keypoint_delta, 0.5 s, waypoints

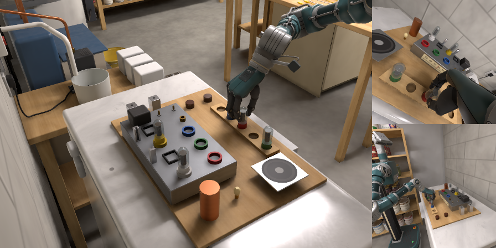R 142 587 828, -1 100 -1, -87 -1 -50, 22, tips 15 28 124, 24 65 125, 6 65 125, -10 40 66, -21 39 59. Base. Camera 652, -3 60 80, 100 4 0

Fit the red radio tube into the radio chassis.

R477459453485500491514500508t501516495i499491498m499492497r500500494l501500495 B500500500
